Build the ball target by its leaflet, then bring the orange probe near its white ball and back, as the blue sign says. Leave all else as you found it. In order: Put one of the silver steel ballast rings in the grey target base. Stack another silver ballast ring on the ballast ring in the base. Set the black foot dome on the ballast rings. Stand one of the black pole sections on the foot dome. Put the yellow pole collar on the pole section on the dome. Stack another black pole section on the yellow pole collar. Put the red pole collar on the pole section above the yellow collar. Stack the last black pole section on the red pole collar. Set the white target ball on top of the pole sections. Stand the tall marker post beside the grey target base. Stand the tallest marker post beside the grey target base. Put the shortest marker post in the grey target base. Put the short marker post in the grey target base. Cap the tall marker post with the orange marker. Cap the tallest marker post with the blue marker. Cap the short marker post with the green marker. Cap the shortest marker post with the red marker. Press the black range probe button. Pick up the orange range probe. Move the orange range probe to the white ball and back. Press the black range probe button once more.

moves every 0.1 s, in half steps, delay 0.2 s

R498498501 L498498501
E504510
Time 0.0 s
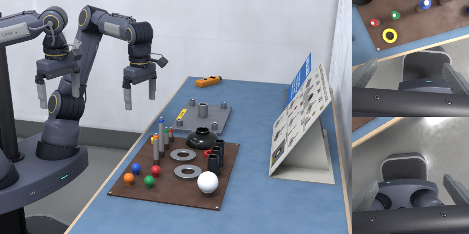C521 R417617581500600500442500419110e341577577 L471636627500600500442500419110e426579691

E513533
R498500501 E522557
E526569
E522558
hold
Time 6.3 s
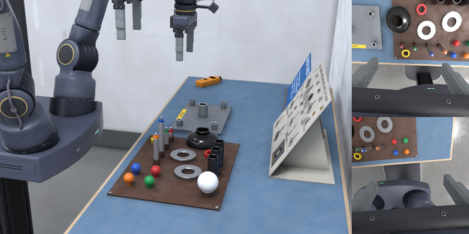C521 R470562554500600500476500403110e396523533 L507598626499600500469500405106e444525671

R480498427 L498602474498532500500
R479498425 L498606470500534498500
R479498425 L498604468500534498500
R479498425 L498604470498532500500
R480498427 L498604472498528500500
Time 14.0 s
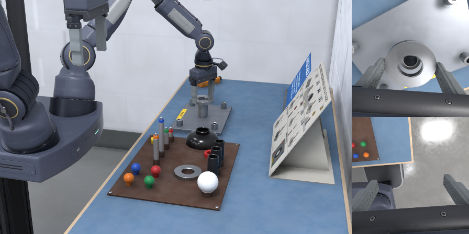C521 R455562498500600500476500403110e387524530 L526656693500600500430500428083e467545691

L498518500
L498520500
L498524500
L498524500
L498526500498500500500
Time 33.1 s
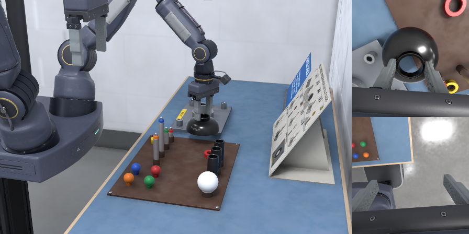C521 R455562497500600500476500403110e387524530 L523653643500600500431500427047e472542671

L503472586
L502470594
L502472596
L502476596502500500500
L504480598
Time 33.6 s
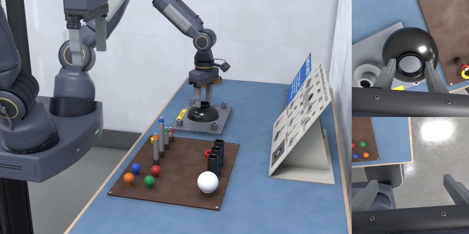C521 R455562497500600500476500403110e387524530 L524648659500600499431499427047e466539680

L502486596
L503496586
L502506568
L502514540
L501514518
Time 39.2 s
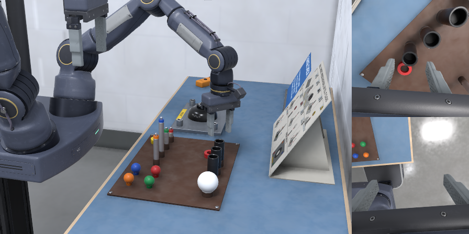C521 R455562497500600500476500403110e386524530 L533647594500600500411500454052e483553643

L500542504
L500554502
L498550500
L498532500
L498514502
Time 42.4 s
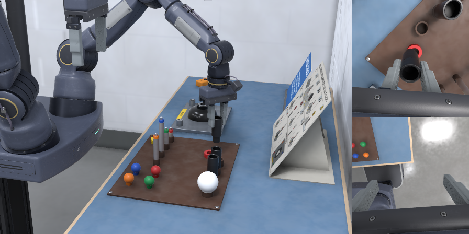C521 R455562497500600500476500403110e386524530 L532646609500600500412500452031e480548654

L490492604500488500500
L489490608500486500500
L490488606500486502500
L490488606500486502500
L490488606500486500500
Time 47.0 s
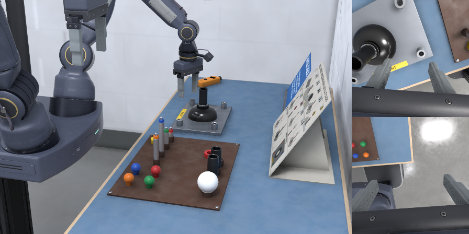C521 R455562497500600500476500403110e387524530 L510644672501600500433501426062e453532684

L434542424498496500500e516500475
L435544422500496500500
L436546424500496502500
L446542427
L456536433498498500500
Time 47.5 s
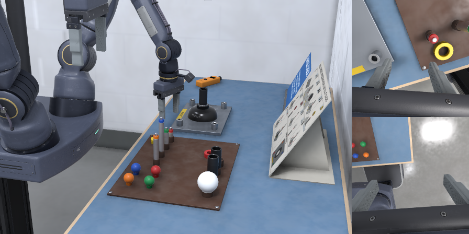C521 R455562497500600500476500403110e387524530 L492657651501600501436501423062e457532677

L467526448
L482514469
L491506487
hold
hold
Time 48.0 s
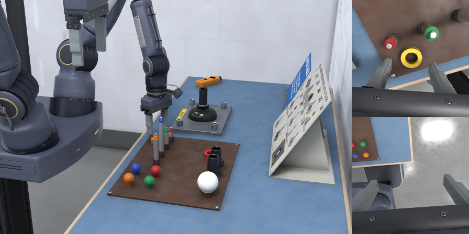C521 R455562497500600500476500403110e387524530 L484664637500600500437500422062e464534664

hold
hold
hold
L500500500
hold
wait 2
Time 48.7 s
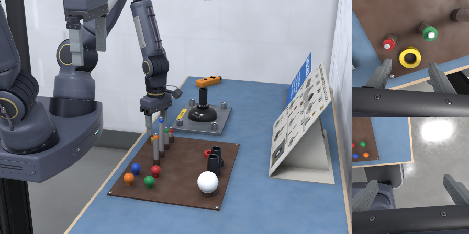C521 R455562497500600500476500403110e387524530 L484665637500600500437500422062e464534663

L500506502
L500516502
L500532500
L500540500
L498532502
L498522502
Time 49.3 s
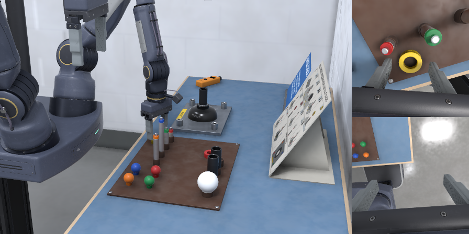C521 R455562497500600500476500403110e387524530 L484670637500600500437500422062e468537660

hold
hold
hold
L498500500500498500467
hold
L498500500500500500500
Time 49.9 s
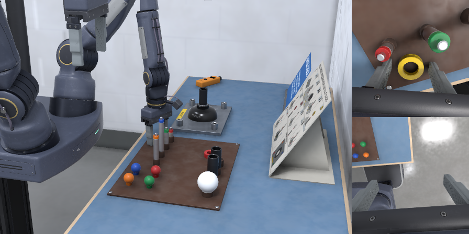C521 R455562497500600500476500403110e387524530 L484674637500600500437500422062e472540656

hold
hold
hold
L498492502
L498482502
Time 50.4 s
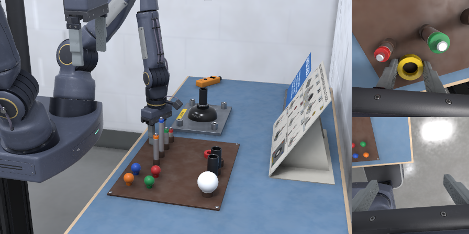C521 R455562497500600500476500403110e387524530 L484674637500600500437500422041e472540655

L498470508
L499456516
L499454520
L499468520
L499482514
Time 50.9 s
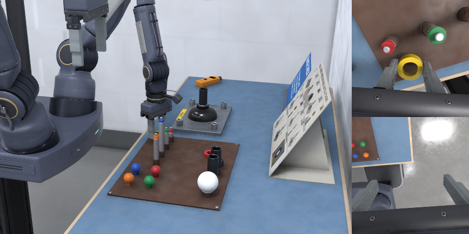C521 R455562497500600500476500403110e387524530 L484668639500600500437500422041e467536662

L498492506
hold
hold
hold
L501492510
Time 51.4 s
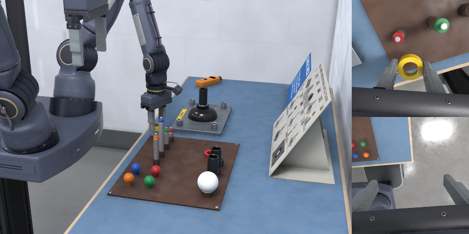C521 R455562497500600500476500403110e387524530 L484663641500600500437500422041e462533667

L505480520
L512464535
L521450549
L534442560
L546440565
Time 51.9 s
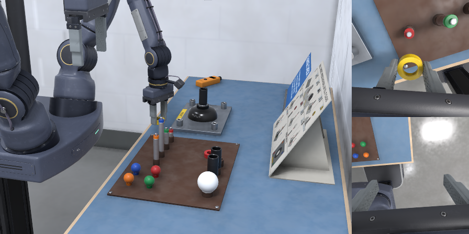C521 R455562497500600500476500403110e387524530 L485659645500600500437500422041e458532672

L554444565
L560448568
L564456568
L564462570
L566470572
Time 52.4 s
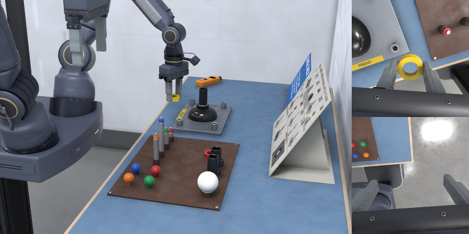C521 R455562497500600500476500403110e387524530 L500643664500600499437499422041e447529682

L568474574
L564484574
L564490576
L552502563
L541514551
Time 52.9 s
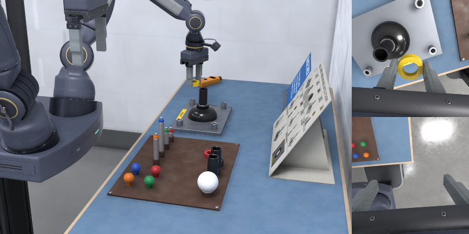C521 R455562497500600500476500403110e387524530 L518636684500600499437499422041e452533685

L524520532
L509520513
hold
L498502500
hold
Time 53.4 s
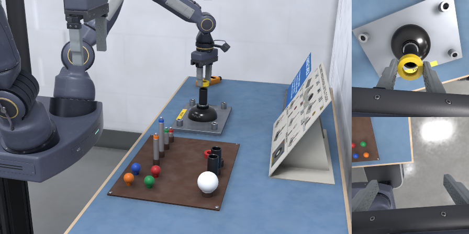C521 R455562498500600500476500403110e387524530 L526640693500600499437500422041e460539688

hold
hold
hold
L496498498
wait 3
L498504500
L498510500
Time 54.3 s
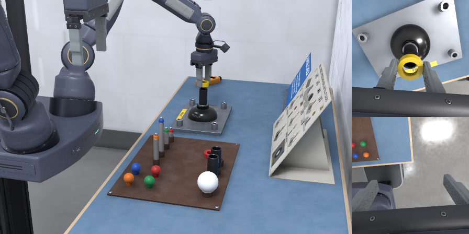C521 R455562498500600500476500403110e387524530 L526640693500600500437500422041e460539688

L498514500
L498516500
L498514500
L498510500500500500522
hold
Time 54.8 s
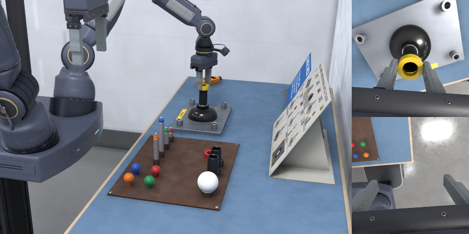C521 R455562498500600500476500403110e387524530 L526644693500600500437500422041e462540688

L498498500
hold
hold
hold
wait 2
L498486502
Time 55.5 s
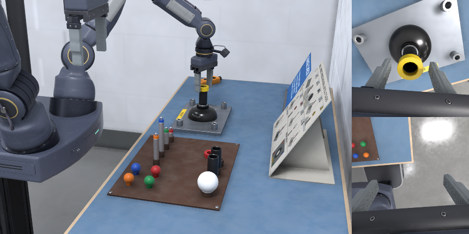C521 R455562498500600500476500403110e387524530 L526645693500600500437500422063e462540688

L498472498500500500489
L501462484
L500462466
L502470436500504500500
L503480412502506500500
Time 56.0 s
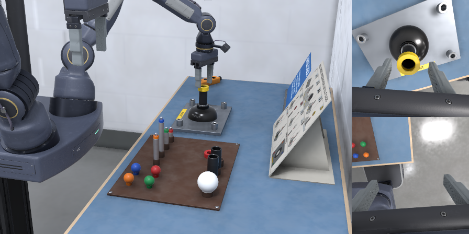C521 R455562498500600500476500403110e387524530 L527639691500600499437500422054e461539687

L506492396502508500500
L505502392500510500500
L503508390498512500500
L503510392498512500500
L503514390500514500500
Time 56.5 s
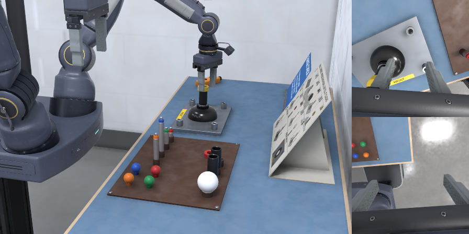C521 R455562497500600500476500403110e387524530 L528636665500600500432500427052e462536680

L502514394500516498500
L501514390500516498500
L501514390500516500500
L503514392498516500500
L503514392498514500500
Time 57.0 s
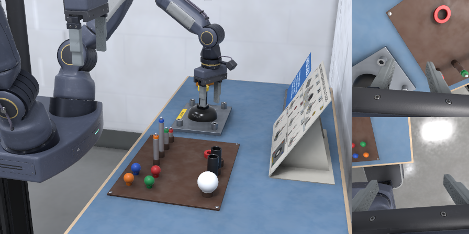C521 R455562497500600500476500403110e387524530 L529640635500600501423501437052e469539669

L502512394500512500500
L501512392500514500500
L503510392498512500500
L502510394498508498500
L502510402500506498500
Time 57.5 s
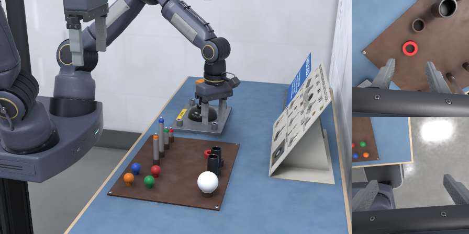C521 R455562497500600500476500403110e386524530 L529644605500600500415500448052e478545652

L501510410500504500500
L502506438498502500500
L500504462
L499500486
L498500496
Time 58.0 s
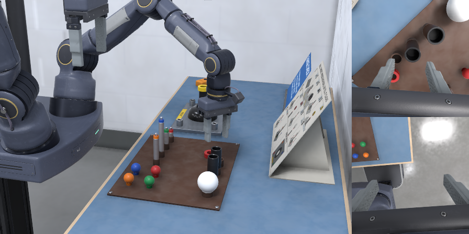C521 R455562497500600500476500403110e386524530 L530647582500600500413500451052e482554635

hold
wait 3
L500498504
L500498506
hold
hold
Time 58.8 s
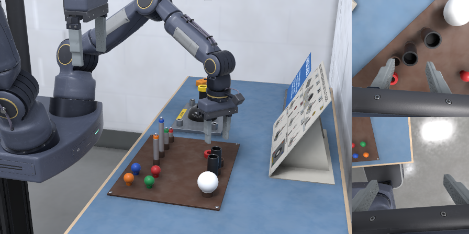C521 R455562497500600500476500403110e386524530 L530647581500600500413500451052e482555634

hold
L498510502
L498526502
L500544502e516526495
L500554500e520532493
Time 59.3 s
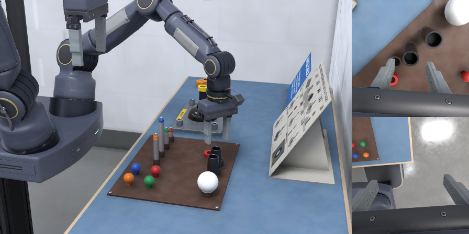C521 R455562497500600500476500403110e386524530 L530649582500600500413500452052e482555634

L498546500500500500500
L498532502
L498514502
L498504502
hold
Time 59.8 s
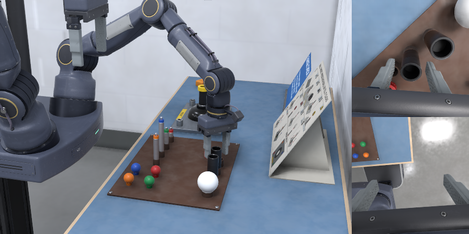C521 R455562497500600500476500403110e386524530 L530660581500600500413500451052e485561632

L498498502500500500468
hold
hold
hold
hold
hold
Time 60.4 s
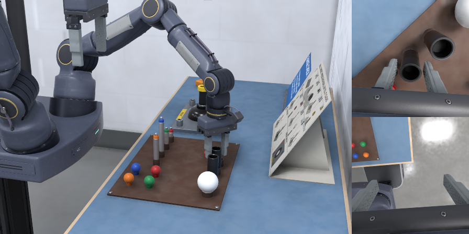C521 R455562497500600500476500403110e386524530 L530660581500600500413500451037e486561632

L500498502
L500488502
L498474502
L498458502
L498448506
L499448520
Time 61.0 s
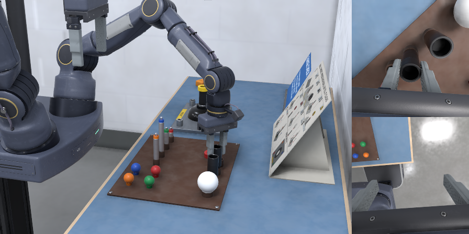C521 R455562497500600500476500403110e386524530 L530658581500600500413500451031e485560633

L498456534
L498472538
L496484530
L497492518
hold
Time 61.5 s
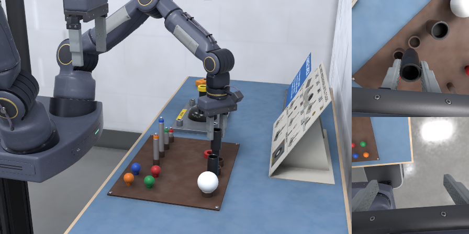C521 R455562497500600500476500403110e386524530 L530646587500600500413500451031e482553639

hold
hold
hold
L499494514
L498490530500498500500
L496482558
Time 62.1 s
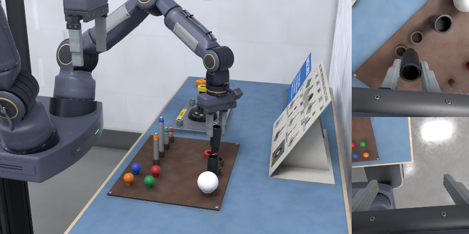C521 R455562497500600500476500403110e386524530 L530646589500600500413500451031e481552640

L495476582500496500500
L494474598500494500500
L493474608500492500500
L493476608500492500500
L493476612500490500500
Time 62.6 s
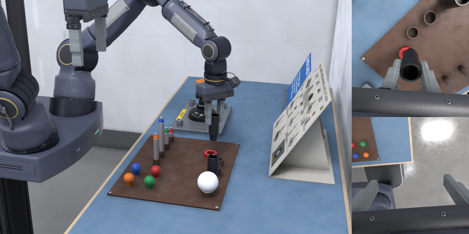C521 R455562497500600500476500403110e386524530 L529641606500600500414500449031e477545652

L493474608500488500500
L493474608502486500500
L494474606502486502500
L493472608500486502500
L493470608500488500500
